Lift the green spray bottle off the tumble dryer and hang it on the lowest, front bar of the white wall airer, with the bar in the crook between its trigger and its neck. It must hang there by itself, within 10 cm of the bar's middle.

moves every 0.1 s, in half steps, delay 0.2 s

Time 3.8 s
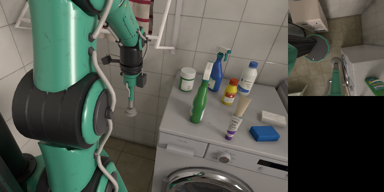C535 R491610381499600503536497593040e479500312

R502538499e500540503
R502538499e501540502
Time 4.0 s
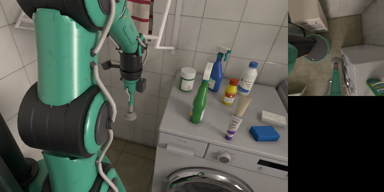C535 R491615381499600503536497593040e479505312

R502538499e501540502
R502540499e500540503
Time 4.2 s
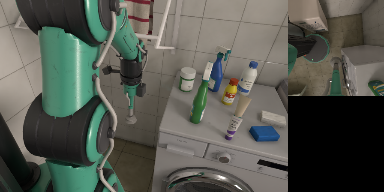C535 R492619381499600503536497593040e479509312

R500540497e500540503
R500538497e500540500
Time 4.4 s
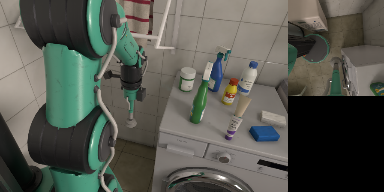C535 R492624381499600503536497593040e479513312

R500534500e499540498
R500530500e499540496
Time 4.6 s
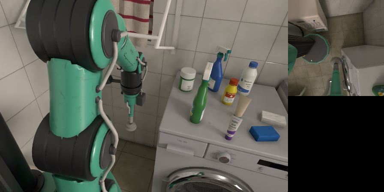C535 R492628381499600503536497593040e479518312

R502524499e499534496
R500518497e499524498
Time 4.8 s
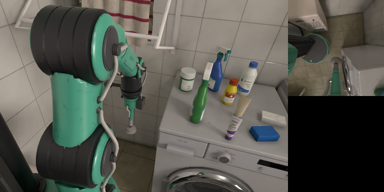C535 R491632381499600503536497593040e479522312

R500512497e501514502
hold
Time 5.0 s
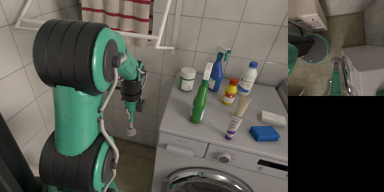C535 R492635381499600503536497593040e478526311

R502502499
hold
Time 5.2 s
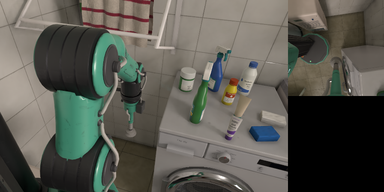C535 R491636381499600503536497593040e478528311

hold
R514502505504496499500
R528504513510490497500
R540506522515484493500
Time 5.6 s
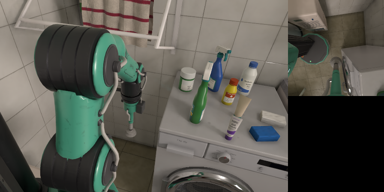C535 R492636381499600503536497593040e478528311

R548508529518480491500
R553506532520478487500
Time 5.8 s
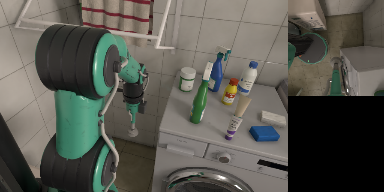C535 R494636382500600507532494594040e479528311

R556506535520476487500
R552504538522474486500
